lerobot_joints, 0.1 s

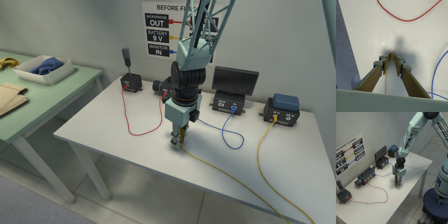R joints -9 33 128 8 15 -34, 631 108 30, 7 5 -100, 58 -81 0, 27. Torso joints 25. Base. Camera 162 279 631, 73 -20 -66, -28 -96 -3
{"j1.pos": -9.1, "j2.pos": 32.6, "j3.pos": 128.1, "j4.pos": 7.9, "j5.pos": 15.2, "j6.pos": -33.9, "grip.pos": 15, "t1.pos": 24.7, "forward.pos": 0.0, "left.pos": 0.0, "turn_left.pos": 0.0}

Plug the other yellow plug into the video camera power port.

{"j1.pos": -9.1, "j2.pos": 32.9, "j3.pos": 128.2, "j4.pos": 8.2, "j5.pos": 14.6, "j6.pos": -34.3, "grip.pos": 15, "t1.pos": 24.7, "forward.pos": 0.0, "left.pos": 0.0, "turn_left.pos": 0.0}
